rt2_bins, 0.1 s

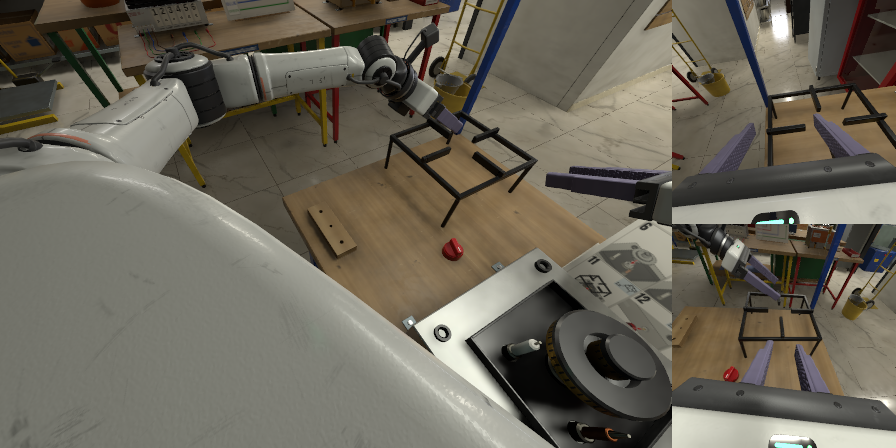R 625 -59 996, 44 69 -57, 84 -54 -1, 41. L 736 217 957, 75 -31 -59, -38 -92 0, 108. Base. Camera 127 46 1300, 46 37 -81, 63 -78 0

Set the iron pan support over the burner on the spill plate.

0 137 143 122 127 127 137 174 128 128 128 128 128 128 40 128 128 128
